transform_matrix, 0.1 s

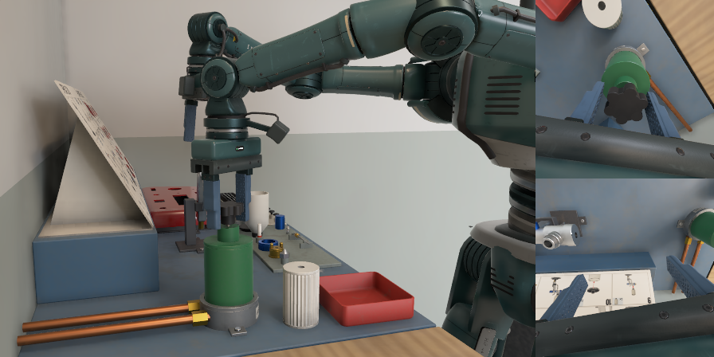R 600 -211 1151, 10 3 -99, -23 97 0, 110. L 591 34 1044, 0 0 -100, 79 61 0, 56. Base. Camera 733 783 1216, -26 -95 -15, -96 26 0
right matrix: -0.967 -0.231 0.103 0.600 -0.229 0.973 0.030 -0.211 -0.107 0.005 -0.994 1.151; gripper: 0.110
left matrix: -0.612 0.791 -0.003 0.591 0.791 0.612 0.000 0.034 0.002 -0.003 -1.000 1.044; gripper: 0.056
base: 0.000 0.000 0.000

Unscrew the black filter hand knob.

right matrix: -0.967 -0.231 0.103 0.600 -0.229 0.973 0.029 -0.211 -0.107 0.005 -0.994 1.151
left matrix: -0.600 0.800 -0.003 0.591 0.800 0.600 0.000 0.034 0.002 -0.002 -1.000 1.044; gripper: 0.058
